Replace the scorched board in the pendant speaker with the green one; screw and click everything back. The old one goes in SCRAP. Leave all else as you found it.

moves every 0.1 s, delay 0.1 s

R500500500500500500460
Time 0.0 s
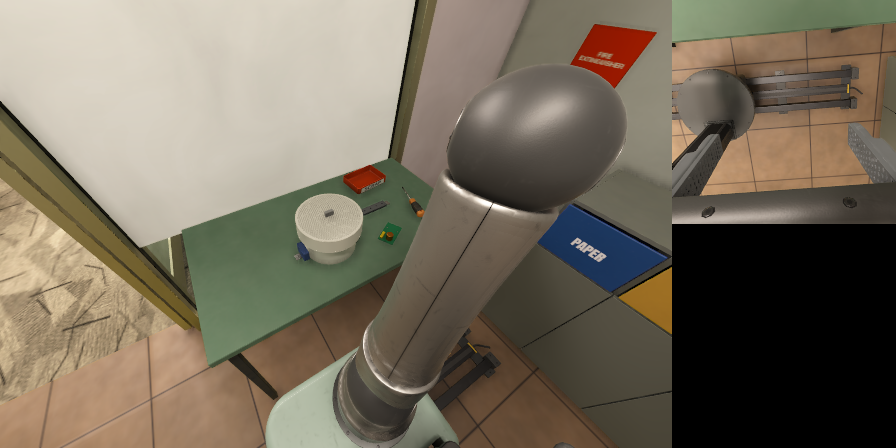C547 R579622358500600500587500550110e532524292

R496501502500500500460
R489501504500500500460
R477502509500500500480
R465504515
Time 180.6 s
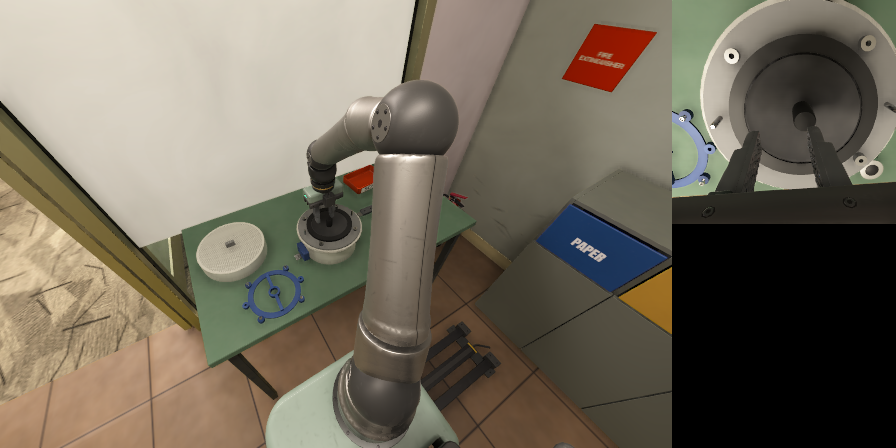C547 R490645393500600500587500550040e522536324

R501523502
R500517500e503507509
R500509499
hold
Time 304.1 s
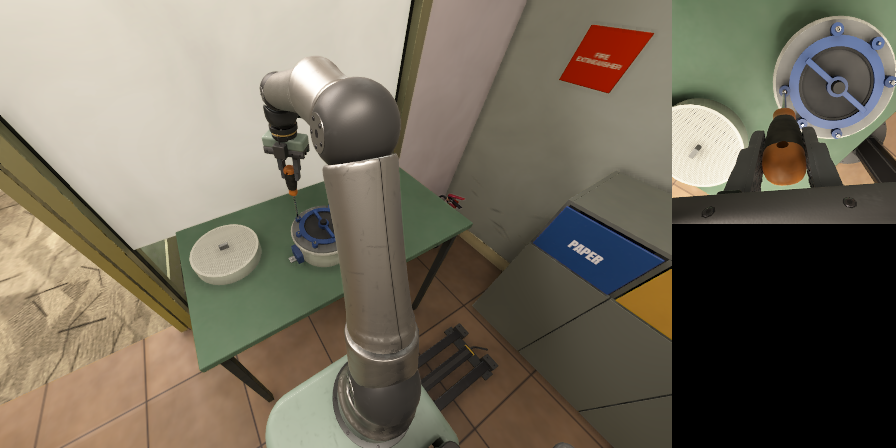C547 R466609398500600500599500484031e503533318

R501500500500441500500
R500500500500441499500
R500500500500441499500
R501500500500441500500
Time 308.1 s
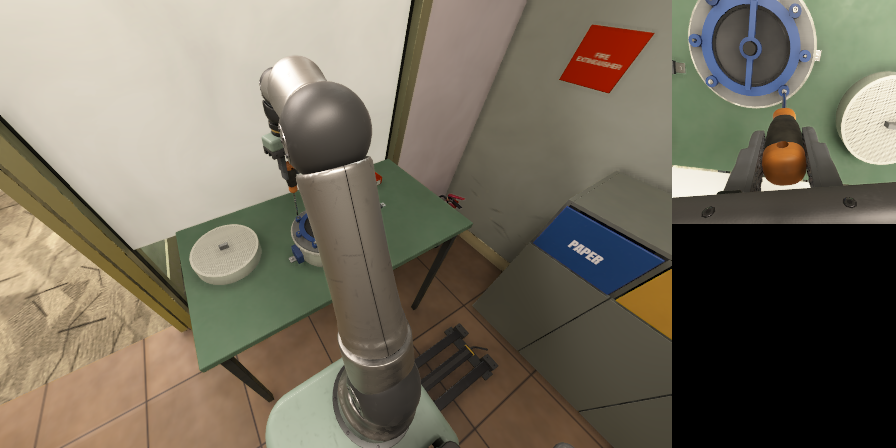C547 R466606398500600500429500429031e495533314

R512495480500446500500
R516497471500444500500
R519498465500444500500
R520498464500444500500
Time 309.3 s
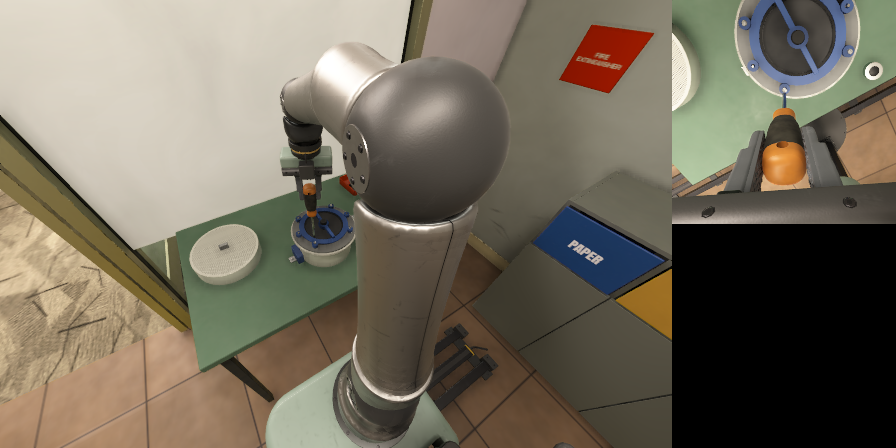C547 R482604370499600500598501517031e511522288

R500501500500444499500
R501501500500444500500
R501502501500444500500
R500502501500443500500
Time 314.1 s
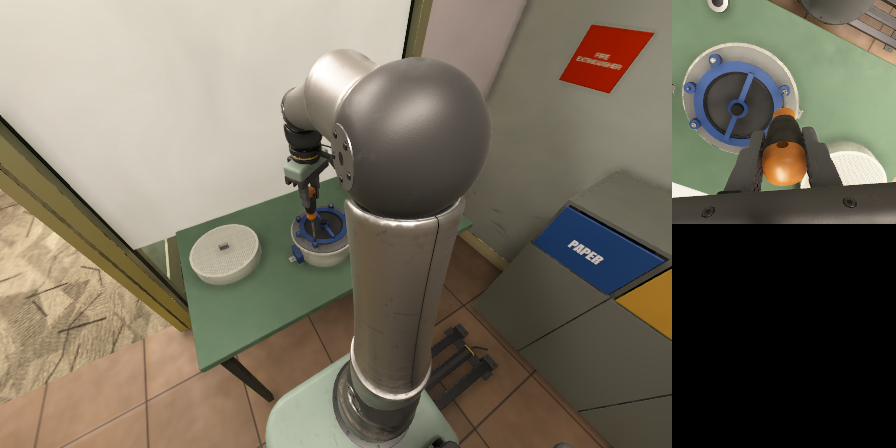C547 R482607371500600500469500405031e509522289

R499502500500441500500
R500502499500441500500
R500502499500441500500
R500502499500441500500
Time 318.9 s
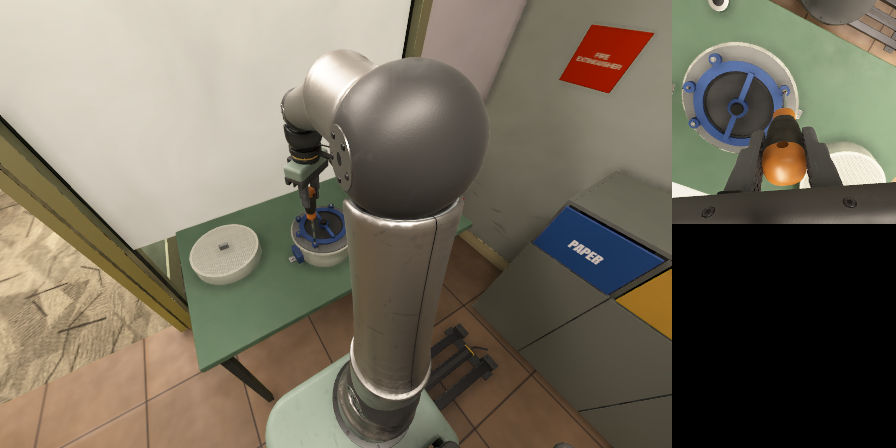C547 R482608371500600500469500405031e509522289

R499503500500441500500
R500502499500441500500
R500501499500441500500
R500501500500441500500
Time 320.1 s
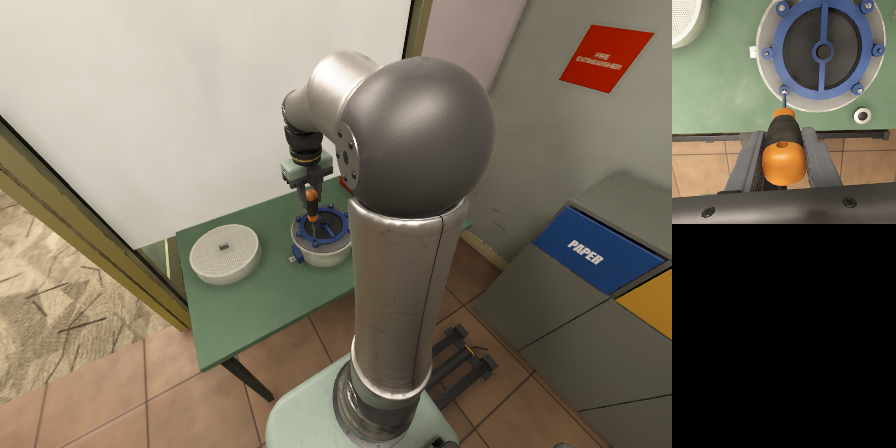C547 R482609370500600500569500572031e510522289

R500500500500441500500
R501500500500441500500
R500500500500441500500
R500500500501441500500
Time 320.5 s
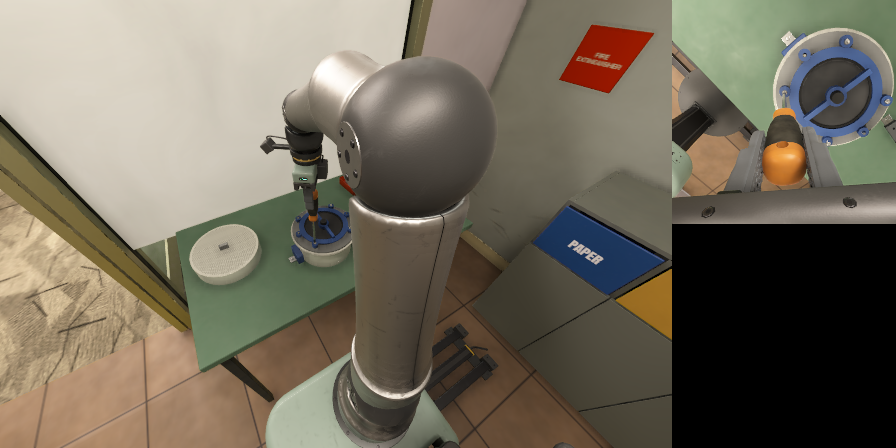C547 R482609370500600500498500600031e510522289

R500503501501441500500
R500505501500450499500
R500504500500491500500
R500502500500535500500
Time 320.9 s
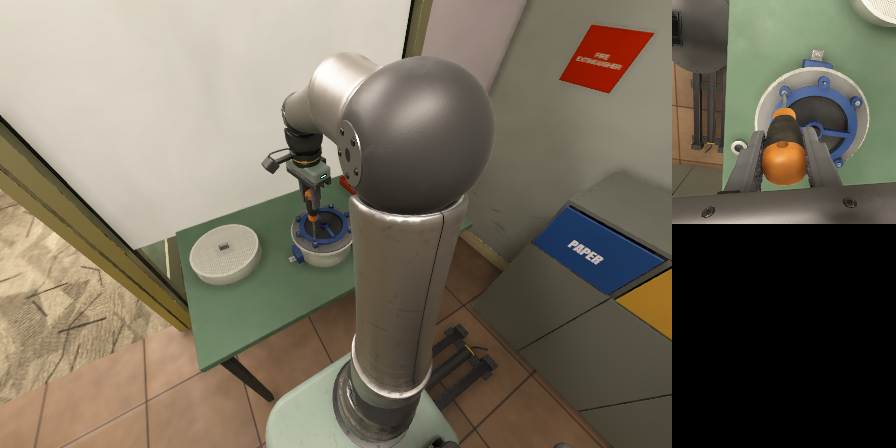C547 R482610371500600500435500576031e511522290

R500502500500555500500
R500502500500560500500
R500502499500560500500
R500502500500560500500
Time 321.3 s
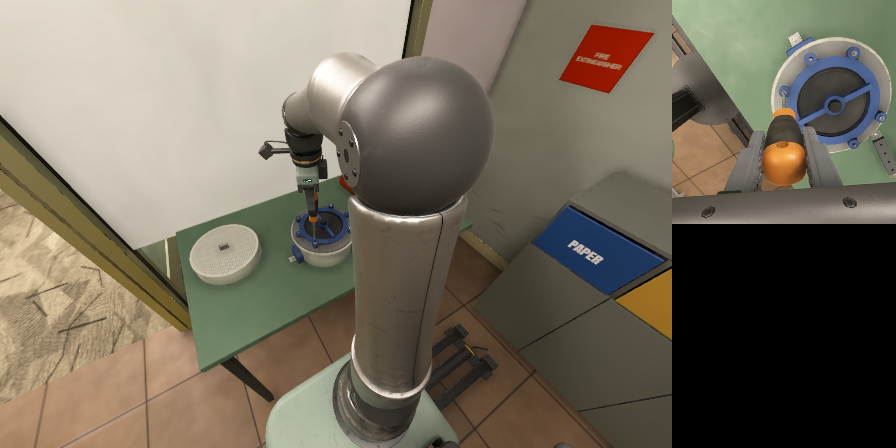C547 R482610371500600500503500600031e510522290

R499502500500561500500
R499502500500561500500
R500502500500560501500
R500502500500560501500
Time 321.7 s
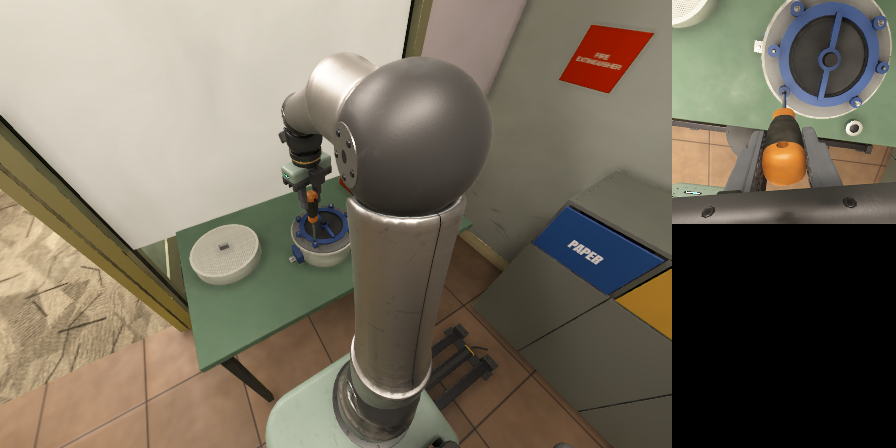C547 R482610371500600500586500551031e510522289

R499502500500560500500
R499502500500560500500
R500502501500560500500
R500502501500561501500
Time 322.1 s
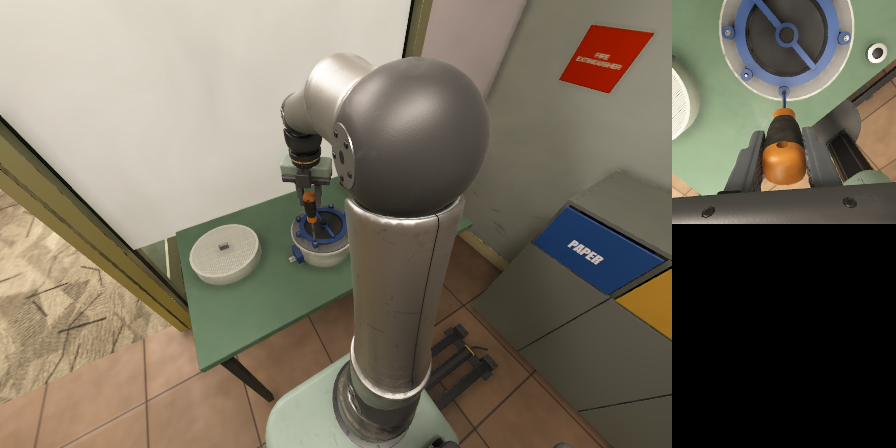C547 R481610371500600500597500475031e509522289

R500502501500561501500
R500502500500560500500
R500502500500560500500
R500502500500560500500
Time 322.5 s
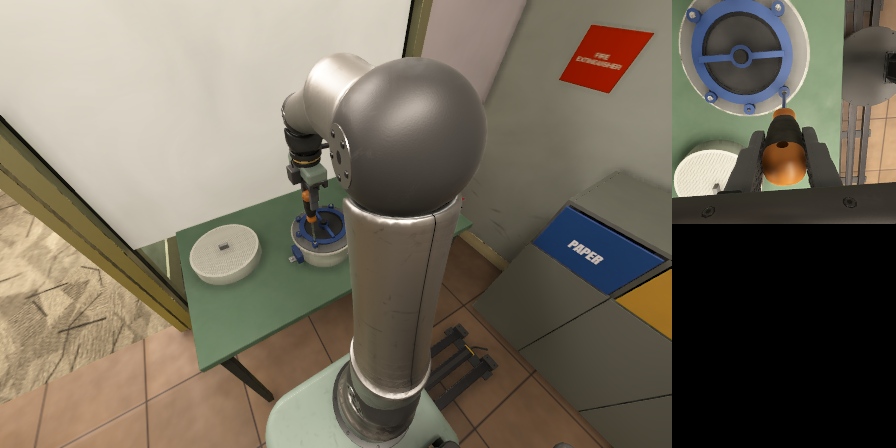C547 R482610371500600500541500409031e509522290

R500502500500561500500
R500502500500561501500
R500502500500561501500
R500502500500556500500
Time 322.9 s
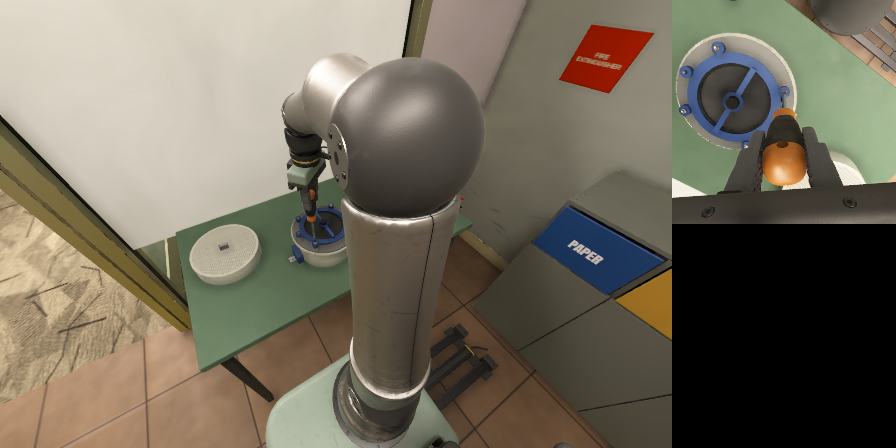C547 R482610371500600500454500411031e509522289

R500502500500535500500
hold
hold
R500502501500502500500
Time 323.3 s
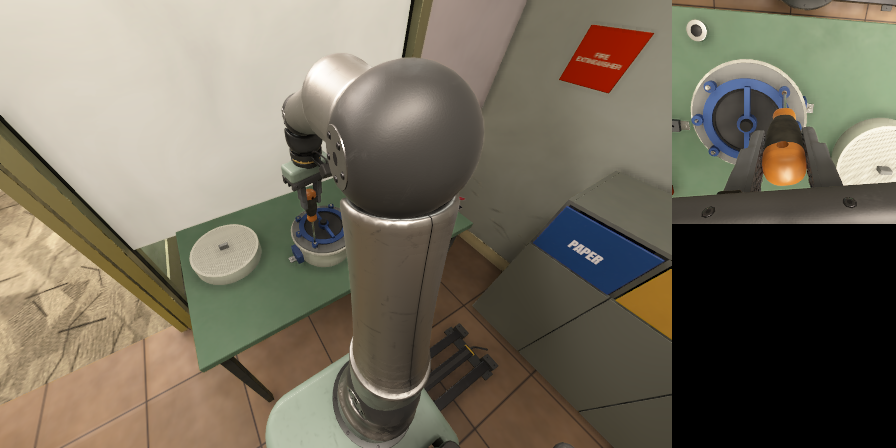C547 R482610371500600500422500437031e508522289

hold
R500502500
R500501500500496500500
R500496500500476500500
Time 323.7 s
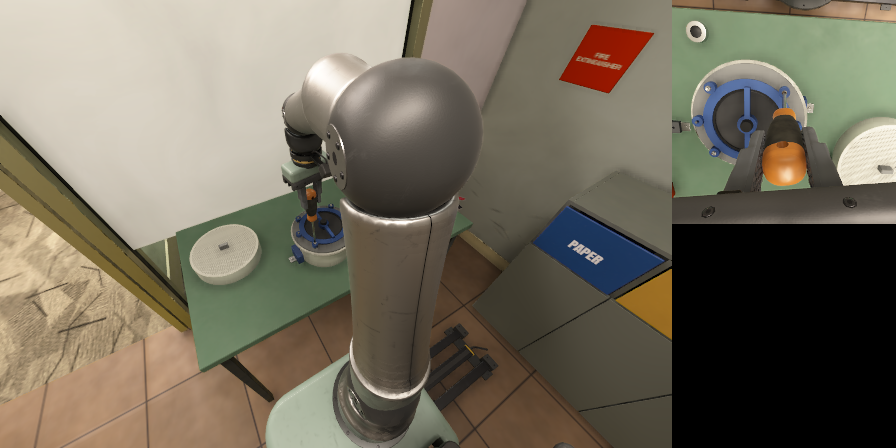C547 R482610371500600500423500436031e508522289

R499491500500454500500
R500493500500443500500
R500499500500441500500
R500503500500441500500
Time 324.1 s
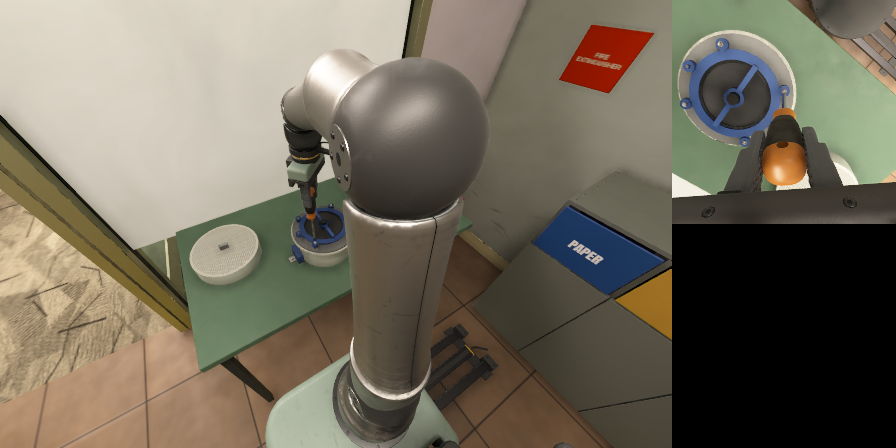C547 R482608371500600500491500400031e509522289

R500503499500441500500
R500502499500441500500
R500501500500441500500
R500500500500441500500
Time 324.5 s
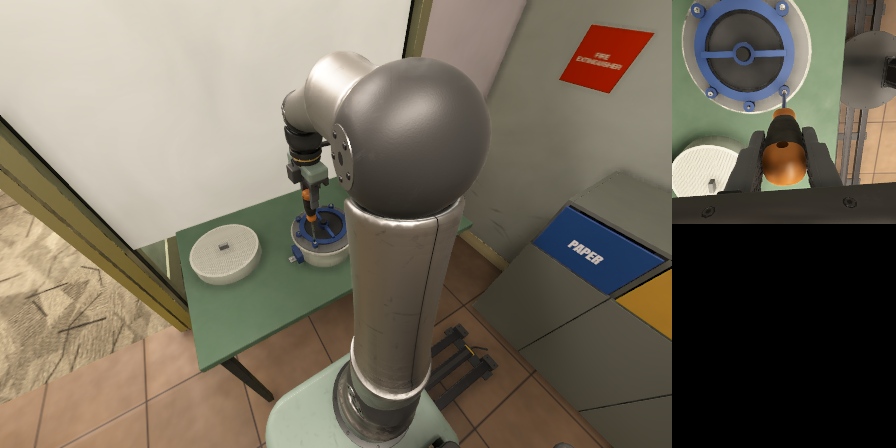C547 R482609371500600500572500431031e509522289

R499500500500441500500
R500500500500441500500
R500499500500441499500
R500499499500441499500
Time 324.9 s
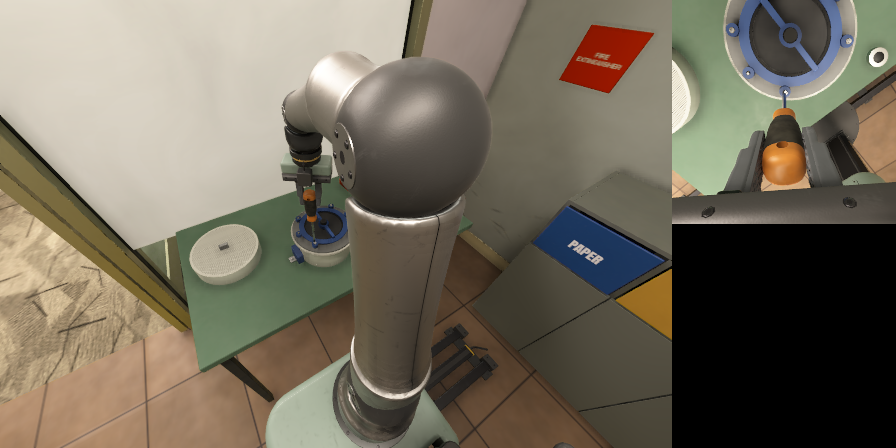C547 R482609371500600500600500502031e510522289

R501500499500441500500
R501500500500441500500
R500500500500442500500
R500500500500441500500
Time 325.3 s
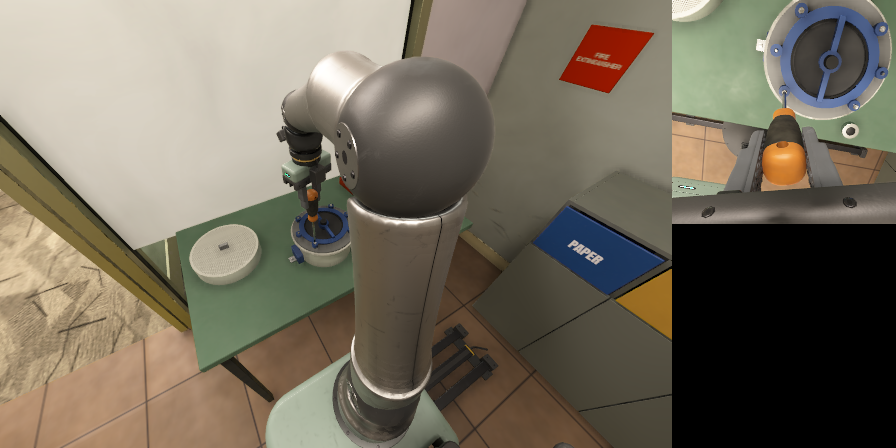C547 R482609371500600500561500579031e510522289

R500500500500441500500
R501500500500441500500
R501500500500441500500
R500503500500441500500
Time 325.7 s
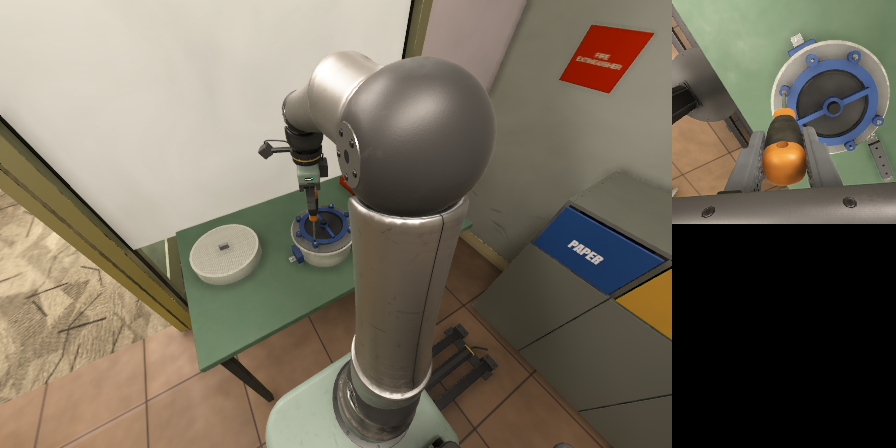C547 R482609370500600500465500594031e510522289

R500505501501449500500
R500504501501491500500
R500502500500535500500
R499502500500555500500
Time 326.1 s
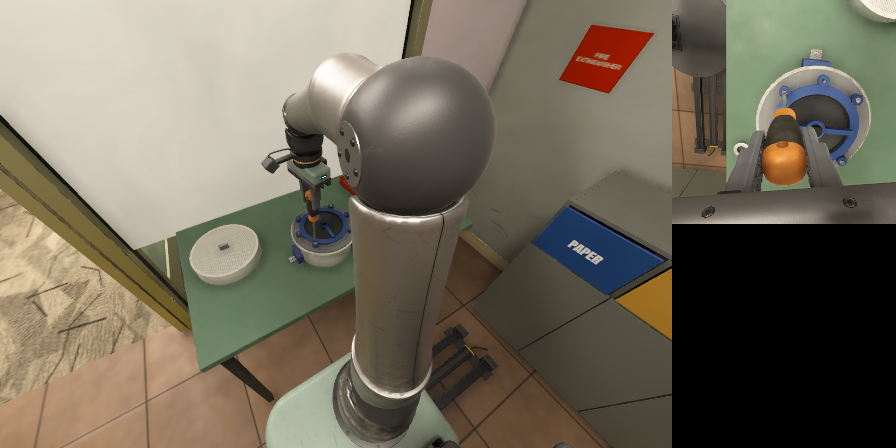C547 R482610371500600500441500581031e510522290

R499502500500560500500
R500502500500561500500
R500502500500561501500
R499502500500560500500
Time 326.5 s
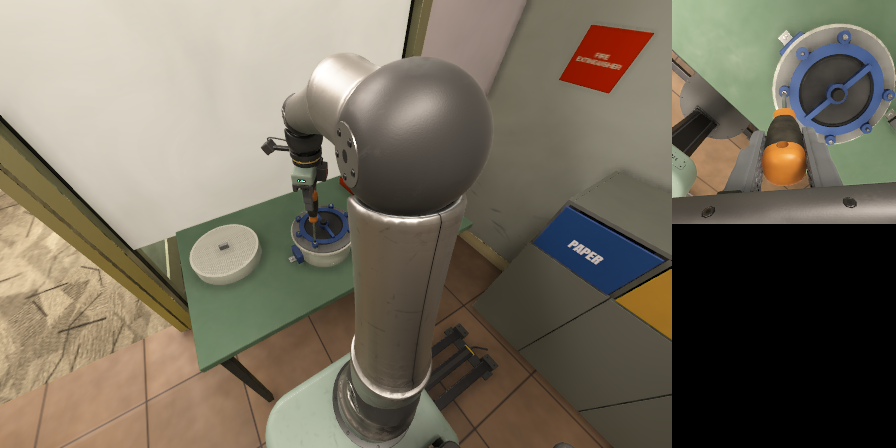C547 R482610371500600500525500597031e510522290

R499502500500560500500
R499502500500560500500
R500502500500561501500
R500502501500560501500
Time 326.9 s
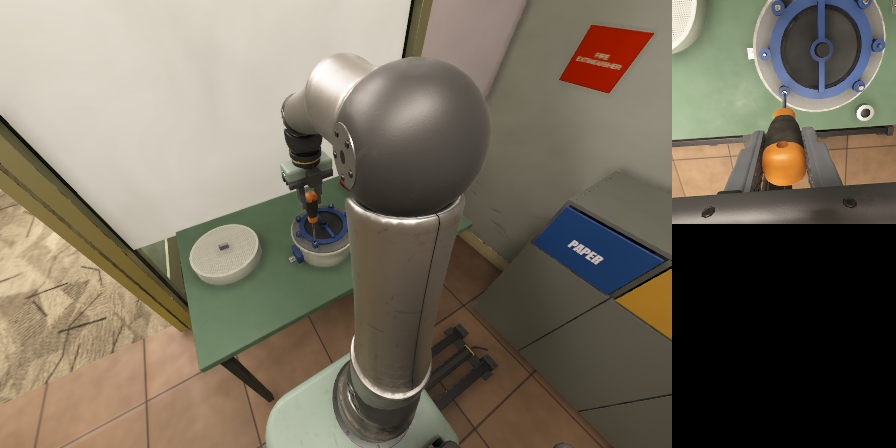C547 R482610371500600500591500541031e510522290

R499502501500560500500
R499502500500561500500
R500502500500560500500
R500502500500560501500
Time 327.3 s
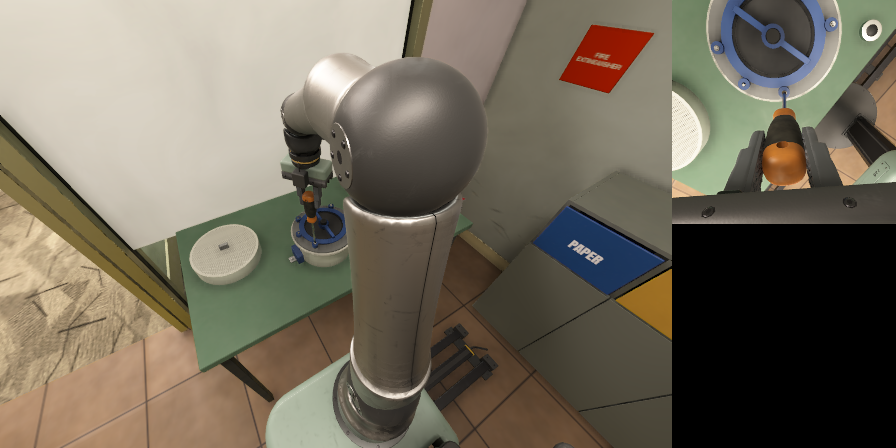C547 R481610371501600500589500454031e509522290

R500502501500561501500
R500502501500561500500
R500502501500560500500
R500502500500560500500
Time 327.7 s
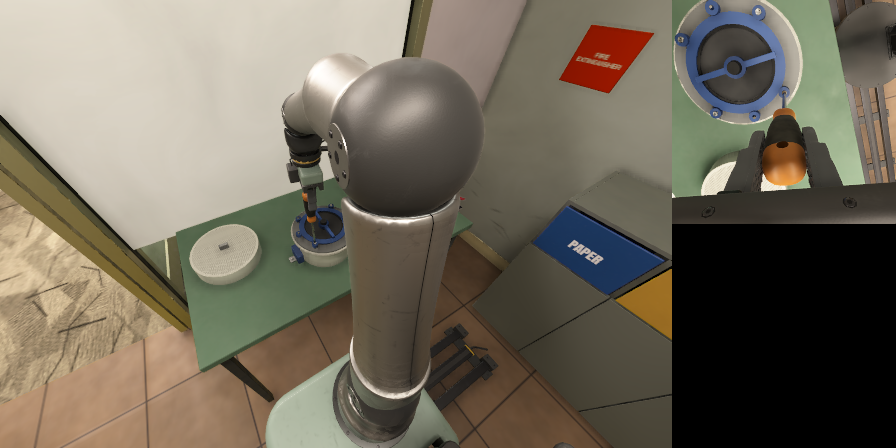C547 R482610371500600500508500400031e509522290

R500502500500560500500
R500502500500560500500
R500502500500557500500
R500502500500536500500
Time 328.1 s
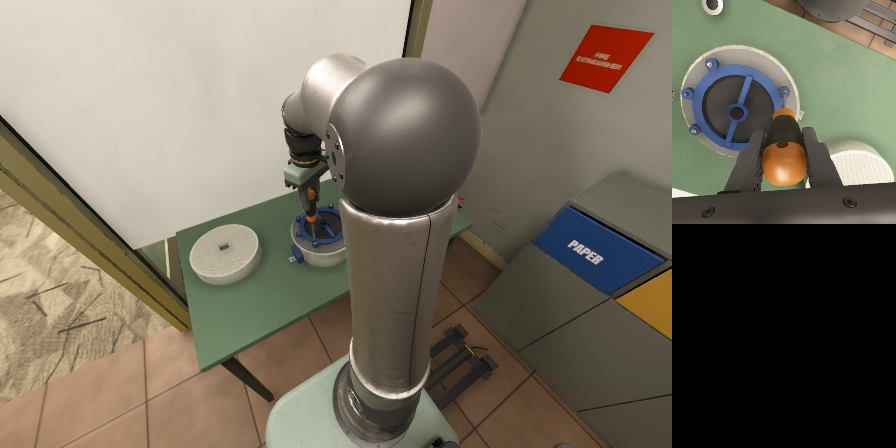C547 R482610371500600500436500423031e508522290

hold
hold
hold
R500496500500476500500
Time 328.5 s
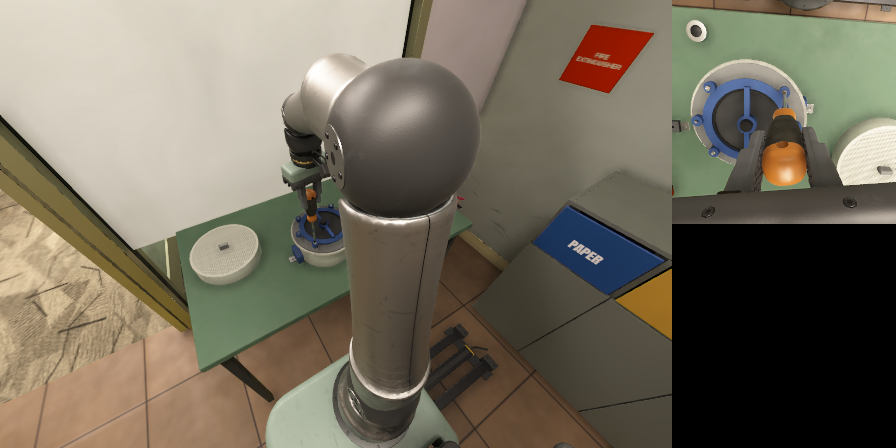C547 R482610371500600500422500437031e508522289

R500491500500451500500
R500493500500443500500
R500499500500442500500
R500503500500441500500
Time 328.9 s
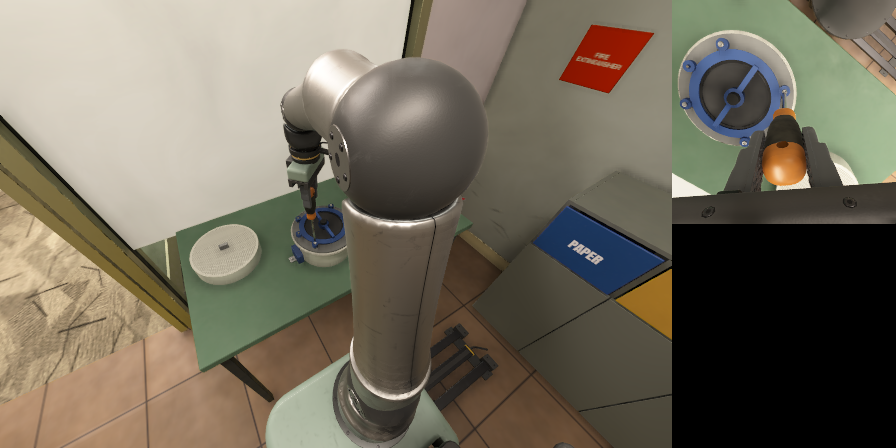C547 R482608371500600500491500400031e509522289

R500502499500441500500
R500502499500441500500
R499501500500441500500
R500500500500441500500
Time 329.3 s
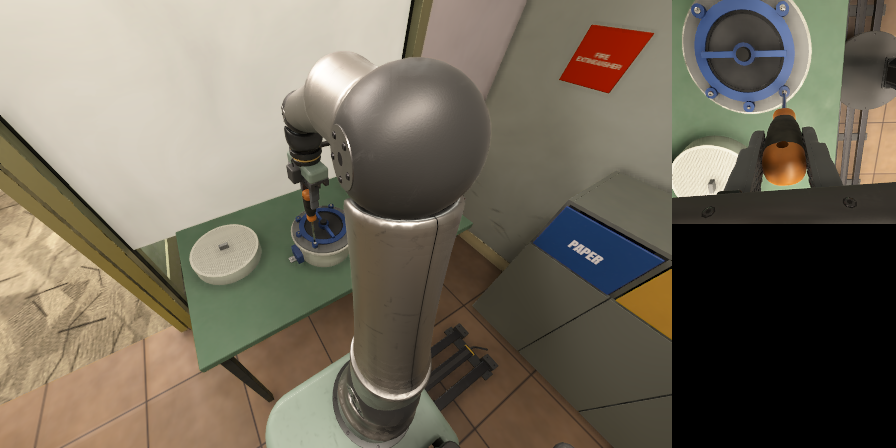C547 R482609371500600500564500423031e509522289

R500500500500441500500
R500500500500441500500
R500500500500441499500
R501500500500441499500
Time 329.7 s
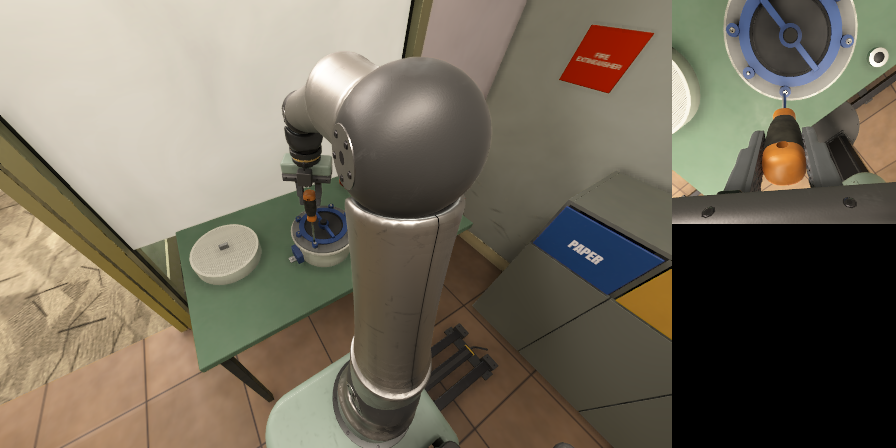C547 R482609371500600500599500513031e510522289

R500500499500441500500
R500500500500441500500
R500499500500441500500
R500499500500441500500
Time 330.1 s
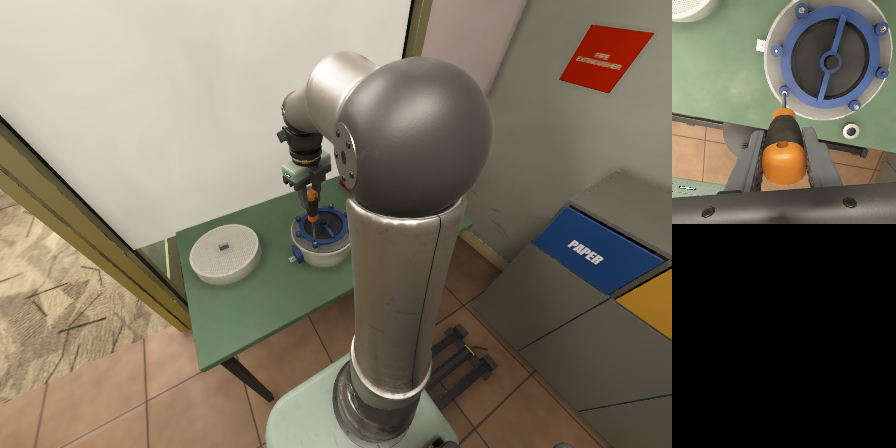C547 R482609371500600500561500579031e510522289

R501500500500441500500
R501500500500441500500
R500500500500441500500
R500503500501441500500
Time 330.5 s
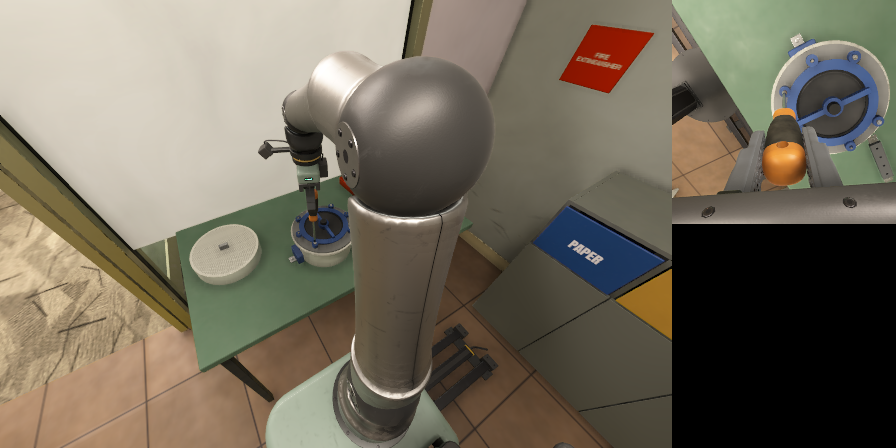C547 R482609371500600499476500597031e510522289

R500506500501449500500
R500504500500491500500
R500502500500535500500
R500502500500555500500
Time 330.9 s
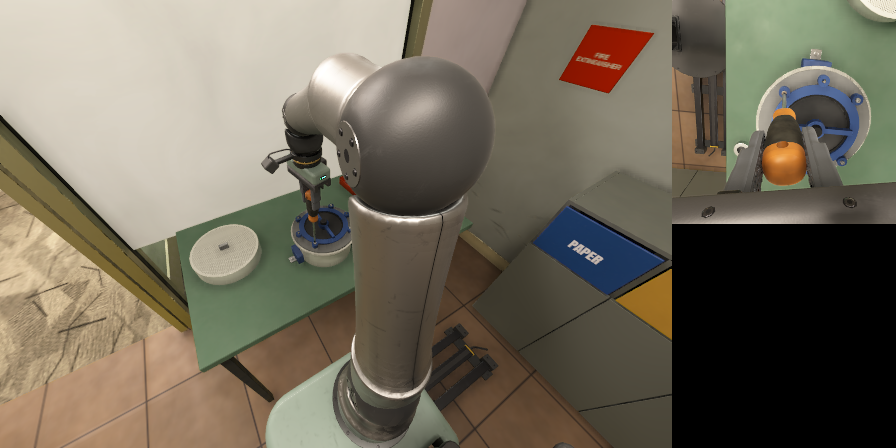C547 R482610371500600500441500581031e510522290

R500502500500560500500
R500502500500560500500
R500502500500560500500
R500502500500560501500
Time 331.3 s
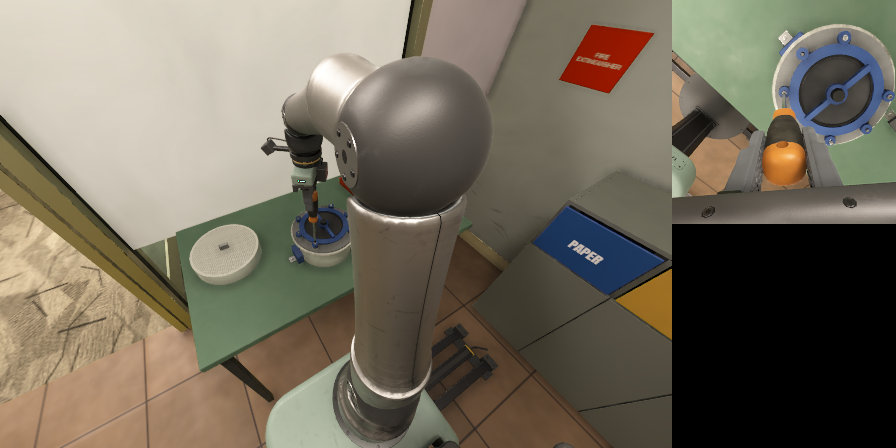C547 R482610371500600500525500597031e510522290

R499502500500561500500
R499502500500561500500
R500502500500560501500
R500502500500560501500
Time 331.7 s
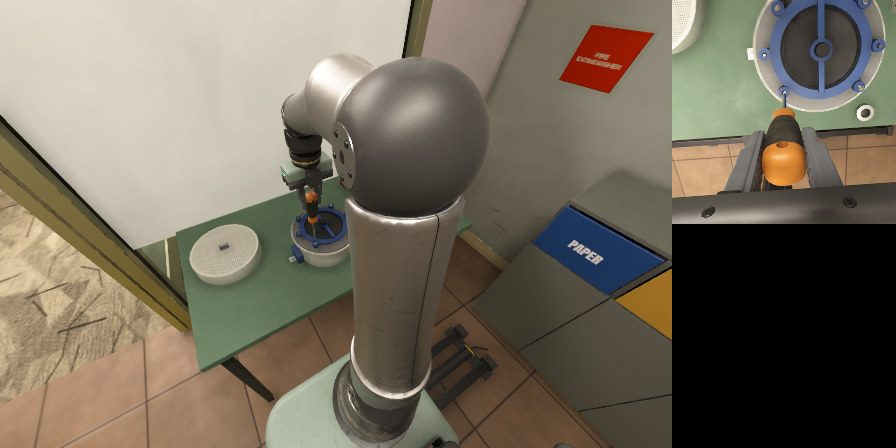C547 R482610371500600500595500530031e509522289

R499502501500560500500
R499502501500560500500
R500502501500561501500
R500502500500561501500
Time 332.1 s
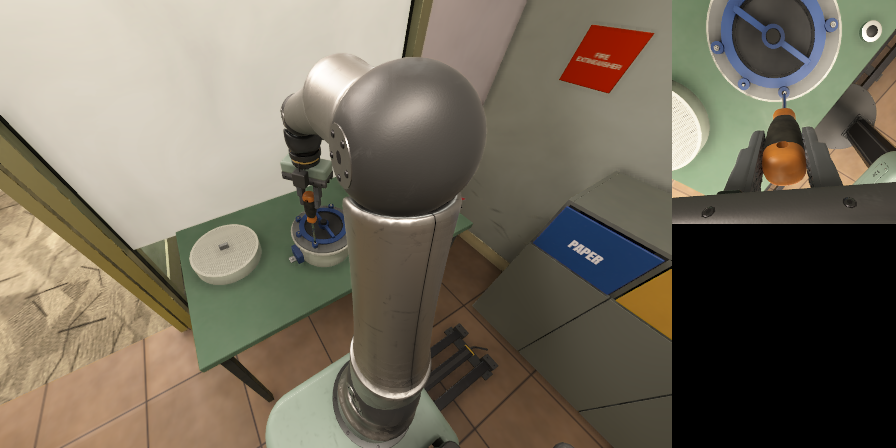C547 R482610371500600500589500454031e509522290

R500502500500560500500
R500502500500560500500
R500502501500560501500
R500502501500561500500
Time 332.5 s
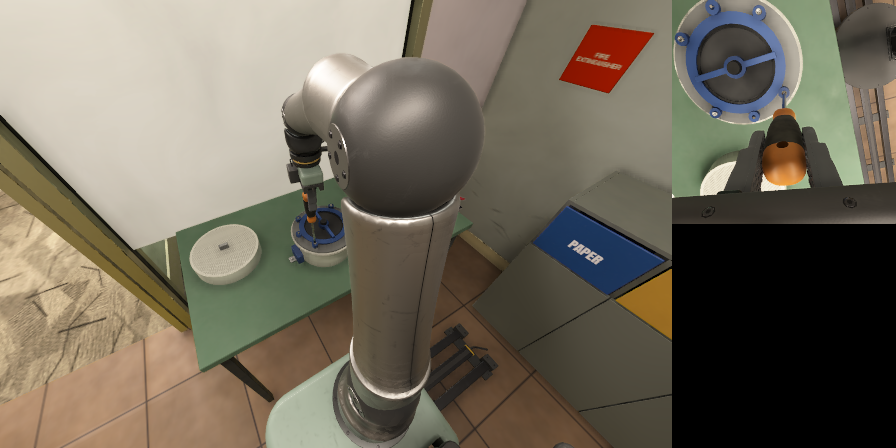C547 R482610371500600500509500400031e508522290

R500502500500561500500
R500502500501560500500
R500502500501556500500
R500502501500536500500
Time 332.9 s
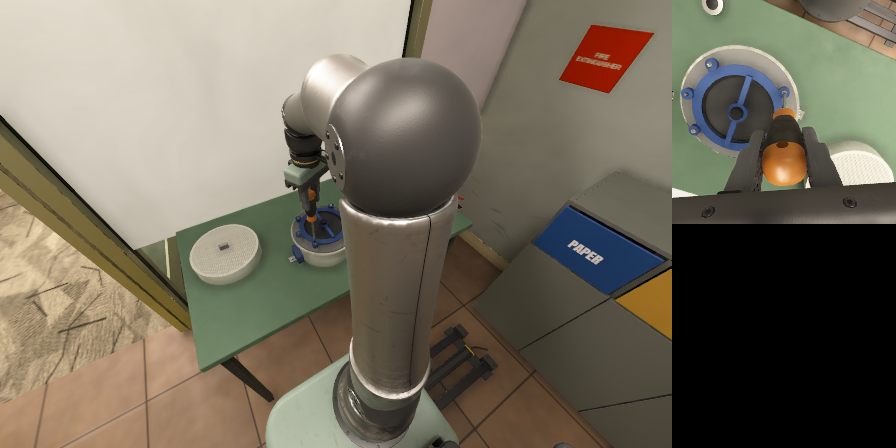C547 R482610371500600500429500429031e508522289

hold
R500502500
hold
R500501500500497500500
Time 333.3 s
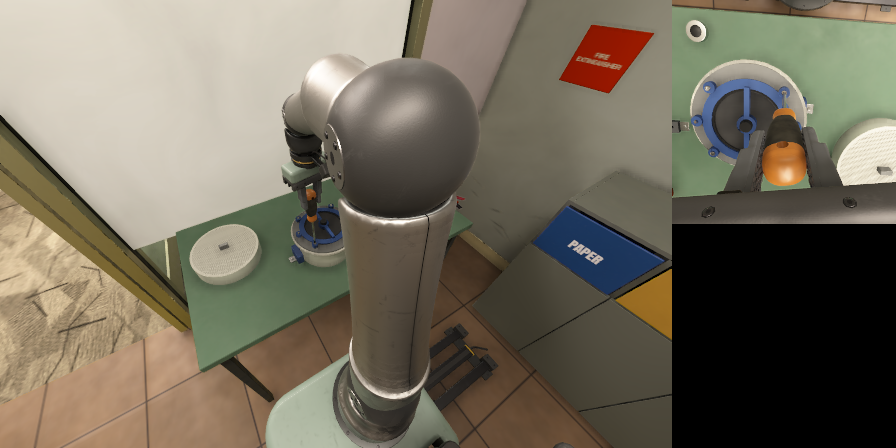C547 R482610371500600500422500437031e508522289

R500496500500476500500
R500491500500454500500
R500493500500444500500
R500499500500441500500
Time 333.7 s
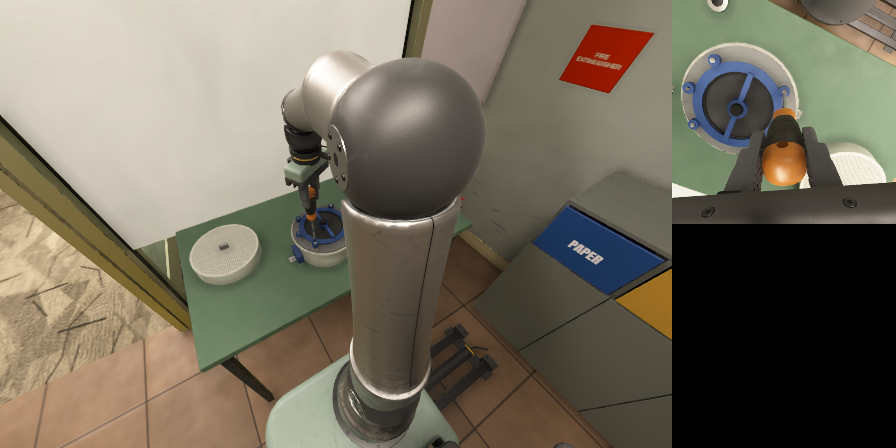C547 R482608371500600500469500405031e509522289

R500503500500441500500
R500502500500441500500
R499502500500441500500
R500501500500441500500
